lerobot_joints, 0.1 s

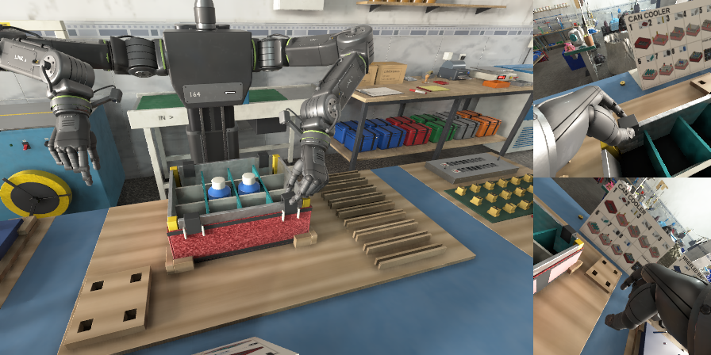R joints 118 74 -119 123 65 -61 56, 493 -296 206, 0 0 -100, 100 0 0, 32, tips 13 8 104, 13 70 105, 5 37 62, -8 34 55, -18 33 50. L joints 103 39 -120 94 73 -28 82, 611 98 152, -3 -49 -87, -100 -3 5, 8, tips 13 -23 104, 13 -50 106, 6 -38 52, -9 -36 47, -17 -33 45. Torso joints 729. Base. Camera 1034 -86 482, -82 25 -52, 28 96 1
{"right_j1.pos": 118.2, "right_j2.pos": 74.4, "right_j3.pos": -118.8, "right_j4.pos": 123.0, "right_j5.pos": 65.2, "right_j6.pos": -60.6, "right_j7.pos": 55.8, "right_grip.pos": 40, "right_thumb_x.pos": 12.8, "right_thumb_y.pos": 8.5, "right_thumb_z.pos": 104.5, "right_index_x.pos": 12.9, "right_index_y.pos": 69.7, "right_index_z.pos": 105.5, "right_middle_x.pos": 5.2, "right_middle_y.pos": 36.8, "right_middle_z.pos": 62.1, "right_ring_x.pos": -8.4, "right_ring_y.pos": 33.7, "right_ring_z.pos": 55.2, "right_little_x.pos": -17.8, "right_little_y.pos": 32.6, "right_little_z.pos": 49.8, "left_j1.pos": 103.2, "left_j2.pos": 39.0, "left_j3.pos": -120.2, "left_j4.pos": 94.0, "left_j5.pos": 73.3, "left_j6.pos": -28.2, "left_j7.pos": 81.6, "left_grip.pos": 11, "left_thumb_x.pos": 12.5, "left_thumb_y.pos": -22.9, "left_thumb_z.pos": 104.5, "left_index_x.pos": 13.2, "left_index_y.pos": -50.3, "left_index_z.pos": 105.7, "left_middle_x.pos": 5.6, "left_middle_y.pos": -37.7, "left_middle_z.pos": 52.5, "left_ring_x.pos": -8.7, "left_ring_y.pos": -35.9, "left_ring_z.pos": 47.1, "left_little_x.pos": -17.4, "left_little_y.pos": -32.7, "left_little_z.pos": 45.2, "t1.pos": 728.6, "forward.pos": 0.0, "left.pos": 0.0, "turn_left.pos": 0.0}

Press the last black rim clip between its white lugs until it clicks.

{"right_j1.pos": 118.2, "right_j2.pos": 74.5, "right_j3.pos": -118.8, "right_j4.pos": 123.0, "right_j5.pos": 65.1, "right_j6.pos": -60.6, "right_j7.pos": 55.8, "right_grip.pos": 40, "right_thumb_x.pos": 12.3, "right_thumb_y.pos": 8.6, "right_thumb_z.pos": 104.4, "right_index_x.pos": 13.0, "right_index_y.pos": 69.8, "right_index_z.pos": 105.4, "right_middle_x.pos": 5.2, "right_middle_y.pos": 36.8, "right_middle_z.pos": 62.2, "right_ring_x.pos": -8.4, "right_ring_y.pos": 33.7, "right_ring_z.pos": 54.8, "right_little_x.pos": -18.0, "right_little_y.pos": 33.1, "right_little_z.pos": 49.4, "left_j1.pos": 101.1, "left_j2.pos": 40.8, "left_j3.pos": -119.7, "left_j4.pos": 93.5, "left_j5.pos": 74.0, "left_j6.pos": -24.5, "left_j7.pos": 80.4, "left_grip.pos": 0, "left_thumb_x.pos": 14.5, "left_thumb_y.pos": -41.9, "left_thumb_z.pos": 98.6, "left_index_x.pos": 16.2, "left_index_y.pos": -32.0, "left_index_z.pos": 98.4, "left_middle_x.pos": 5.6, "left_middle_y.pos": -37.7, "left_middle_z.pos": 52.4, "left_ring_x.pos": -8.7, "left_ring_y.pos": -35.9, "left_ring_z.pos": 47.0, "left_little_x.pos": -16.8, "left_little_y.pos": -32.7, "left_little_z.pos": 45.5, "t1.pos": 728.6, "forward.pos": -0.1, "left.pos": -0.1, "turn_left.pos": 0.0}
